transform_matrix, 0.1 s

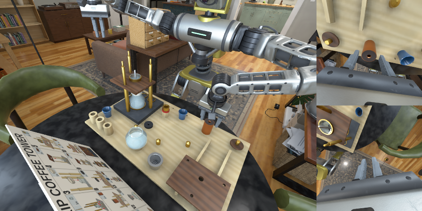R 386 -369 1104, 0 0 -100, 66 -75 0, 17. L 282 212 836, -18 0 -98, 2 -100 0, 59. Base. Camera 792 312 1296, -61 -47 -64, -64 77 4
right matrix: 0.751 0.660 -0.001 0.386 0.660 -0.751 0.001 -0.369 0.000 -0.001 -1.000 1.104; gripper: 0.017
left matrix: 0.984 0.023 -0.177 0.282 0.023 -1.000 -0.004 0.212 -0.177 0.000 -0.984 0.836; gripper: 0.059
base: 0.000 0.000 0.000

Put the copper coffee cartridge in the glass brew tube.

left matrix: 0.984 0.024 -0.174 0.282 0.024 -1.000 -0.004 0.212 -0.174 0.000 -0.985 0.831
